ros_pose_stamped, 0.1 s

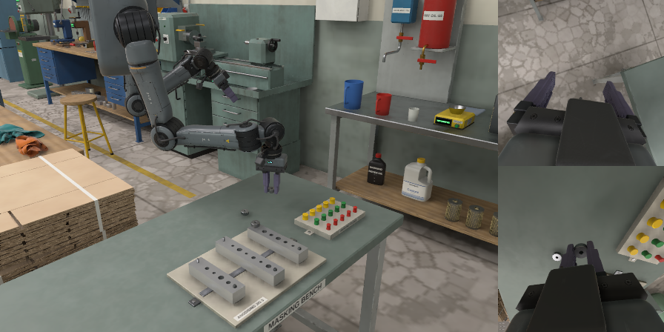R 418 -397 904, 1 1 -100, 85 -53 0, 24. L 430 202 1084, 56 0 -83, 0 -100 0, 94. Base. Camera 11 -1596 1526, 24 89 -39, 96 -27 -2
right_pose: {position: {x: 0.4185, y: -0.3975, z: 0.9041}, orientation: {x: -0.875, y: -0.484, z: -0.006, w: 0.001}}
right_gripper: {position: 0.0238}
left_pose: {position: {x: 0.4298, y: 0.2017, z: 1.0844}, orientation: {x: -0.955, y: -0.002, z: -0.296, w: 0.001}}
left_gripper: {position: 0.0940}
base: {forward: 0.0000, left: 0.0000, turn_left: 0.000}

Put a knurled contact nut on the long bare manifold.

right_pose: {position: {x: 0.3760, y: -0.4396, z: 0.9041}, orientation: {x: -0.783, y: -0.621, z: -0.002, w: -0.002}}
right_gripper: {position: 0.0000}
left_pose: {position: {x: 0.4297, y: 0.2021, z: 1.0845}, orientation: {x: -0.955, y: -0.002, z: -0.296, w: 0.002}}
